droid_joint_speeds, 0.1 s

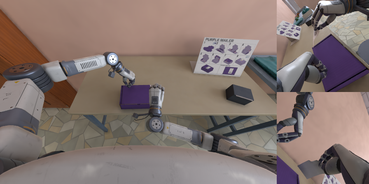R joints 17 31 -70 125 -73 -83 67, 473 -103 959, 86 -28 -42, 46 13 88, 0, tips 16 42 123, 21 54 125, 4 51 126, -12 47 121, -27 50 110. L joints 81 33 -93 86 106 -59 -42, 540 68 897, -6 10 -99, -2 99 10, 0, tips 14 -40 124, 21 -49 125, 4 -49 125, -12 -51 121, -28 -53 110. Torso joints 700. Base. Head 0 54. Camera 123 0 1402, 58 0 -81, 0 -100 0

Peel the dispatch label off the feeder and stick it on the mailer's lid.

[0.12, -0.52, -0.16, -0.33, -0.04, 0.05, -0.17, 1.00, 0.000, 0.000, 0.000, 0.000, 0.000, 0.000, 0.000, 0.000, 0.000, 0.000, 0.000, 0.000, 0.000, 0.000, 0.000, 0.00, 0.00, 0.00, 0.00, 0.00, 0.00, 0.00, 1.00, 0.000, 0.000, 0.000, 0.000, 0.000, 0.000, 0.000, 0.000, 0.000, 0.000, 0.000, 0.000, 0.000, 0.000, 0.000, 0.002, 0.000, 0.000, 0.00, 0.00, 0.00]
